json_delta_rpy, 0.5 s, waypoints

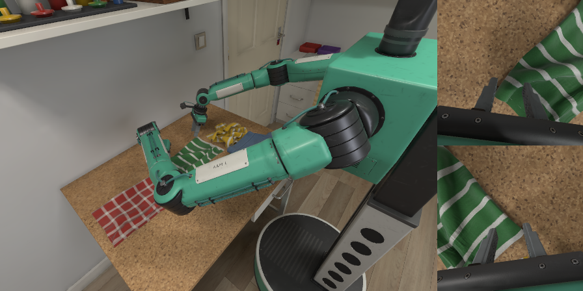R 753 69 847, 16 30 -94, 88 -47 0, 41. L 732 297 846, 21 -27 -94, -76 -65 1, 41. Base. Camera 14 655 1555, 52 -54 -66, -75 -66 -4

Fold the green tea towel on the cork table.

{"right": {"position": {"x": -1.0, "y": 2.7, "z": -11.3}, "rotation": {"roll": 0.1, "pitch": 0.0, "yaw": -31.2}}, "left": {"position": {"x": -3.0, "y": -6.6, "z": -11.3}, "rotation": {"roll": 0.4, "pitch": -0.4, "yaw": 34.3}}}
